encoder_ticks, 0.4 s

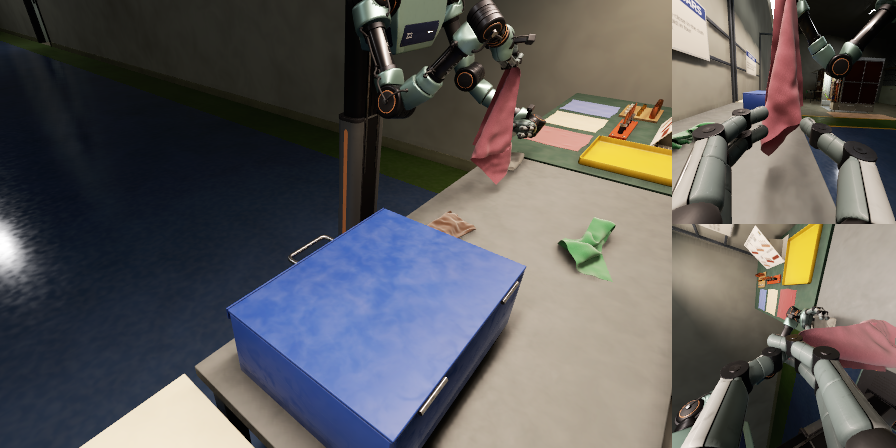R joints 28 13 114 80 -103 127, 490 -82 1255, 10 88 -47, 19 -48 -86, 0, tips 0 2 142, 12 -9 141, -12 3 148. L joints 19 10 47 107 -101 -22, 480 103 999, 0 -98 17, -100 0 0, 35, tips 0 27 146, 12 -25 147, -12 -25 147. Torso joints 849. Base. Camera 888 -1325 1458, -55 64 -54, 76 65 0
2370,2196,3343,2954,879,3495,0,0,2,142,12,-9,141,-12,3,148,2267,2161,2584,3260,901,1798,35,0,27,146,12,-25,147,-12,-25,147,849,0,0,2048

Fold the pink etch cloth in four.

2379,2159,3335,2859,908,3521,0,0,24,126,12,-20,133,-12,-24,131,2221,2153,2643,3290,988,1798,35,0,27,146,12,-25,147,-12,-25,147,849,0,0,2048
